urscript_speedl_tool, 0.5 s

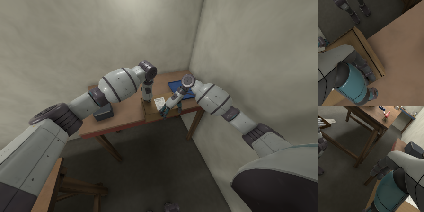R 91 603 465, 3 100 -5, -92 1 -39, 100, tips 22 -2 153, 30 118 155, 5 118 155. L -103 546 603, -20 70 68, -20 -71 67, 16, tips 21 -39 153, 30 -77 155, 6 -75 154. Base. Camera 664, 0 75 67, 100 0 0

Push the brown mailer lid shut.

speedl(in_tool([0.012, 0.046, 0.004, 0.00, 0.00, 0.02]), a=5) # right
rq_move(39) # right
set_thumb([0.000, 0.001, 0.002]) # right
set_index([0.000, 0.000, 0.000]) # right
set_middle([0.000, 0.000, 0.000]) # right
speedl(in_tool([0.001, 0.016, -0.016, 0.00, 0.00, 0.00]), a=5) # left
rq_move(205) # left
set_thumb([0.000, 0.000, 0.000]) # left
set_index([0.000, 0.000, 0.000]) # left
set_middle([0.000, 0.000, 0.000]) # left
set_base([0.000, 0.000, 0.000])
